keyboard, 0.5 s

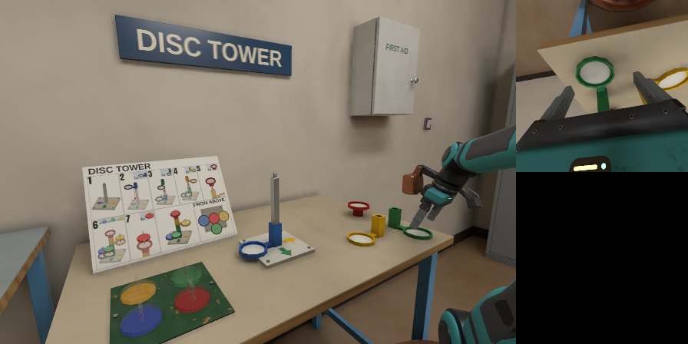R 528 310 753, -21 93 31, -83 0 -55, 106. Camera 369, 0 18 98, 100 2 0

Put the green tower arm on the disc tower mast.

> d3 f1 w1
